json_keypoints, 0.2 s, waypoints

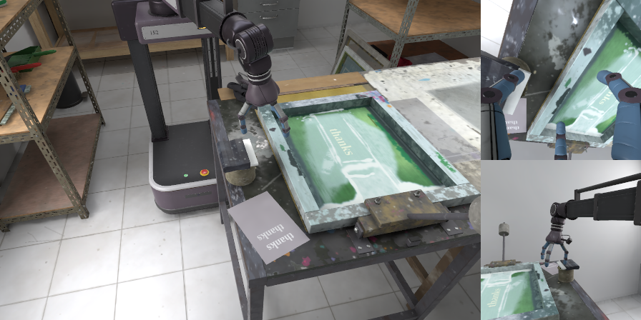R 696 236 132, -4 18 -98, 1 98 18, 124, tips 0 -70 147, 61 35 147, -60 35 146. Camera 1415 21 678, -72 13 -68, 20 98 -2
{"arm": {"points": [700.9, 213.9, 250.3, 694.9, 165.0, 119.3, 696.4, 306.6, 145.6], "thumb": [0.0, -70.3, 146.8], "index": [60.7, 35.0, 146.5], "middle": [-60.3, 34.8, 146.5]}}

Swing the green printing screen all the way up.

{"arm": {"points": [678.3, 275.9, 250.0, 669.8, 226.4, 119.3, 671.8, 368.3, 145.0], "thumb": [0.0, -70.6, 146.7], "index": [60.2, 34.8, 146.1], "middle": [-60.7, 34.9, 146.4]}}
